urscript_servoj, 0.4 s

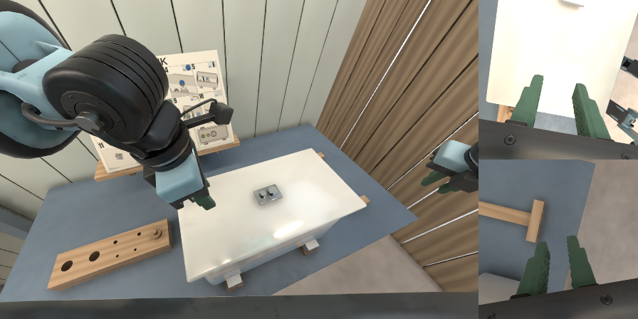R joints 139 89 -108 126 -105 93 80, 402 -474 283, 24 -24 -94, -70 -71 1, 21. L joints 135 34 -89 129 -75 76 25, 349 58 346, 8 -22 -97, -94 -33 0, 35. Torso joints 428. Base. Head -1 47. Camera 182 -1 616, 68 -1 -73, -2 -100 0
servoj([2.4262, 1.5582, -1.8767, 2.2024, -1.8349, 1.6175, 1.3971]) # right
rq_move(205) # right
servoj([2.3504, 0.5943, -1.5556, 2.2549, -1.3120, 1.3340, 0.4429]) # left
rq_move(175) # left
set_torso([0.428])
set_base([0.000, 0.000, 0.0000])
set_head([-0.0171, 0.8214])

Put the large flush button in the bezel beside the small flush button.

halt
